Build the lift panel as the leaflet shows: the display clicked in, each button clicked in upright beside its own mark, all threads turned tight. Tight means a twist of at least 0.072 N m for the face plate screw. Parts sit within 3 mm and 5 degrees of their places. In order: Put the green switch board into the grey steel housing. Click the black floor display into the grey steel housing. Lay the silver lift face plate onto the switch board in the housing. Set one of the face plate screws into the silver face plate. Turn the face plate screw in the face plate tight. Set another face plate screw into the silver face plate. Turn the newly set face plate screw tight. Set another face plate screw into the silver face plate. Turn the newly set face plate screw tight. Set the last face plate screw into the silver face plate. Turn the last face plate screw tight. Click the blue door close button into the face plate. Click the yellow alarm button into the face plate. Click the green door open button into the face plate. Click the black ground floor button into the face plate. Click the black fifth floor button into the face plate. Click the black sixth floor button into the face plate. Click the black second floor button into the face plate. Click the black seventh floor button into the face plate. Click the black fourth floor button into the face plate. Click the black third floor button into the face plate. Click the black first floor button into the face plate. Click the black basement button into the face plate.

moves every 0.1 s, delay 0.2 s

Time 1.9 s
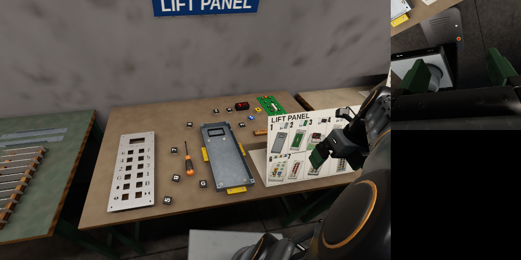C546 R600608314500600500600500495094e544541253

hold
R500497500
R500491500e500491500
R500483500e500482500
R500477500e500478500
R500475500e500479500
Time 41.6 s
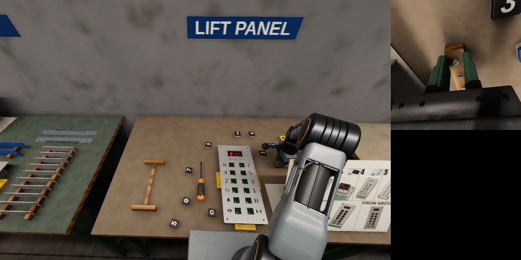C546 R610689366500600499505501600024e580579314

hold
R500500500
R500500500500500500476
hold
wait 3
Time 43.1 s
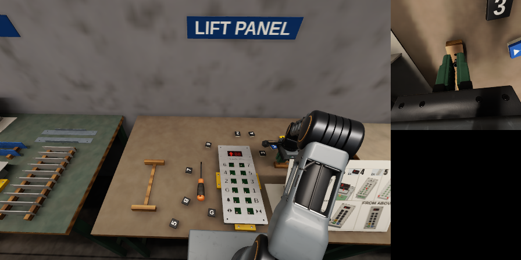C546 R607679368500600499495501600008e576574312

R455500526500458500500
R453502527500456500500
R454503527500457500500
R457503525500461500500
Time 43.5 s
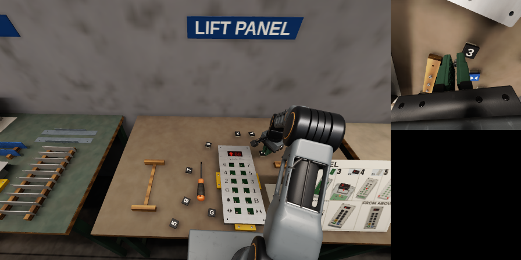C546 R589678379501600499439501579008e567575317

R468502518500471501500
R480502511501481501500
R492501505501491501500
hold
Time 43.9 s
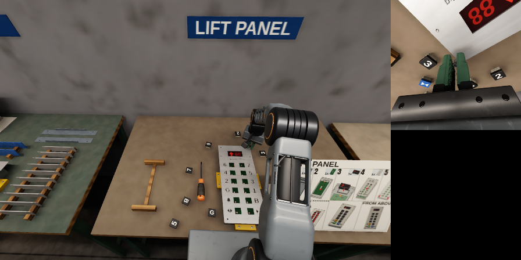C546 R575679387501600500410501544008e560578321

R500500500500500500500
hold
hold
R500504501
R500508502
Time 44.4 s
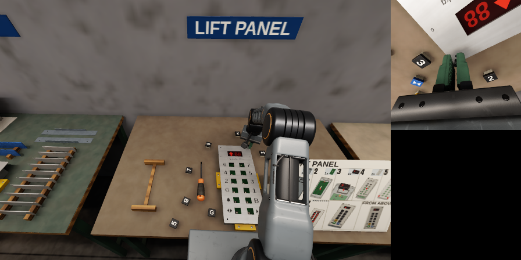C546 R574679388500600500409501541008e560578321

R500510502
R500508501
R500506499
R500504500
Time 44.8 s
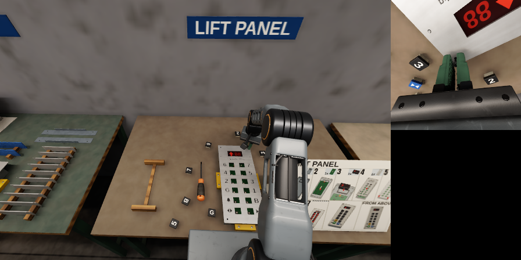C546 R574683388501600500409501542008e560581323

hold
hold
R500501500500525500500
R500501500500549500500
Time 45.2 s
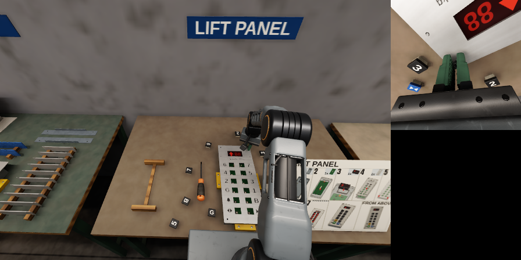C546 R574684389500600500409501542008e560581323

R500501500500557500500
R500501500500558500500
R500501500500558500500
R500501499500558501500
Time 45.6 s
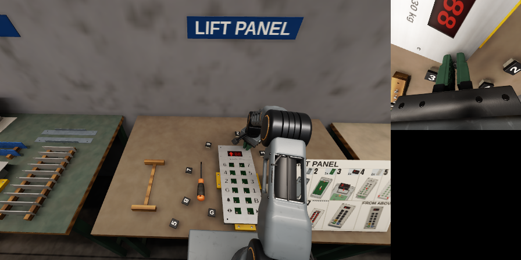C546 R574684389500600499457501590008e560581323

R500501499500559501500
R500501499500559500500
R500501499500559500500
R500501499500559501500
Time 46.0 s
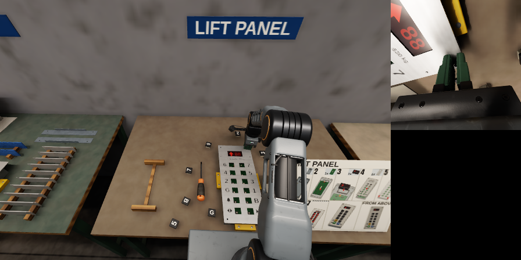C546 R574684389500600500542500591008e560581323

R500501499500559501500
R500501499499558501500
R500501499499558501500
R500501499500558500500
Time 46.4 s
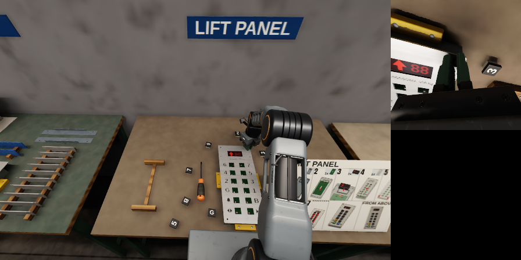C546 R574684389500600500597500524008e560581323

R500501499500559500500
R500501499500559501500
R500501499500558501500
R500501499500558501500
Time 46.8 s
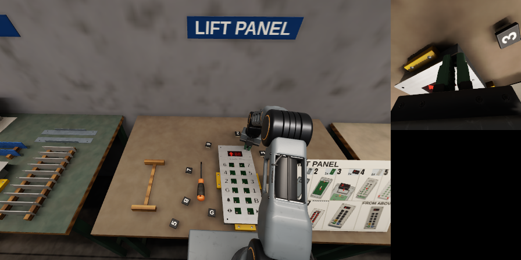C546 R574684389500600501580501440008e560581323

R500501499500558501500
R500501500500559500500
R500501500500559500500
R500501500500558501500
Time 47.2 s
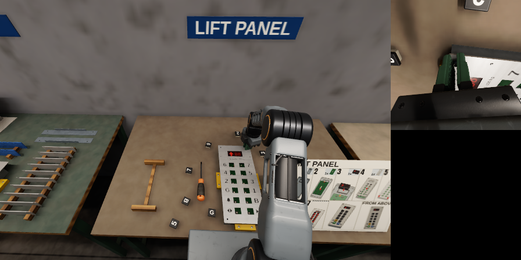C546 R574684389500600501504501400008e560581323

R500501500500559501500
R500501500500558500500
R500501500500558500500
R500501500500555500510
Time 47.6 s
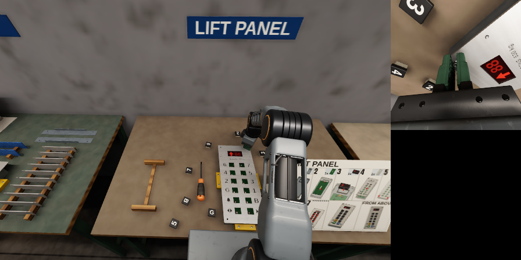C546 R574684389501600501426501433008e560581323

R500501500500538500507
hold
R500501500500482500500
R500501500500454500500
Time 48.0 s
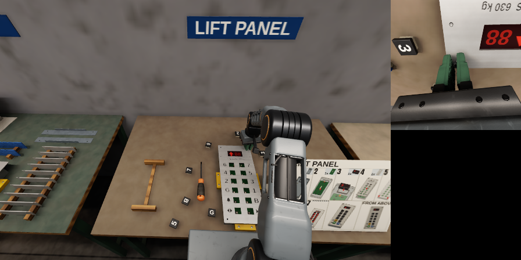C546 R574684388501600500400501494008e560581323

R500499500500442500500
R500499500500440500500
R500499500500441500500
R500500501500441500500
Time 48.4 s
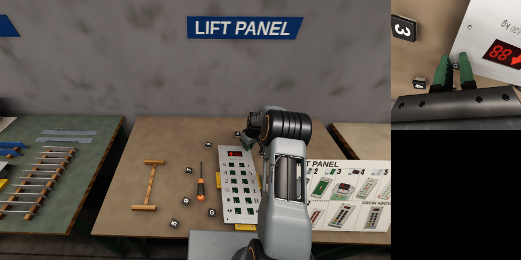C546 R574684388501600500426501433015e560581323

R500500501500441500500
R500500500500441500500
R500500500500441500500
R500499500500441500500
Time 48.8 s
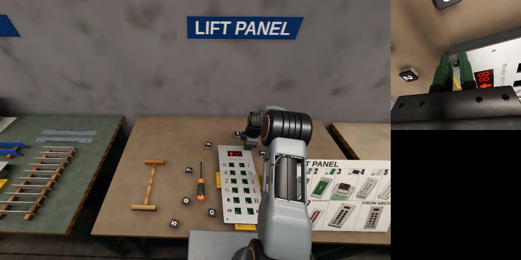C546 R574684389500600501506501400015e560581323

R500500500500441500500
R500500500500441500500
R500500500500442499500
R500500500500441499500
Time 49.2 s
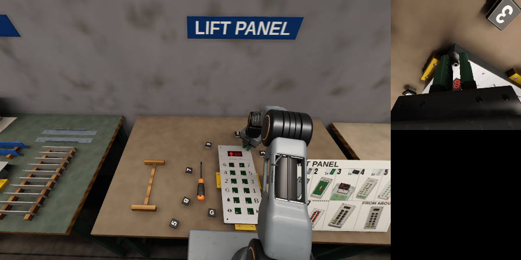C546 R574684388499600500581501442015e560581323

R500500499500441500500
R500500499500441500500
R500499500500441500500
R500499500500440500500
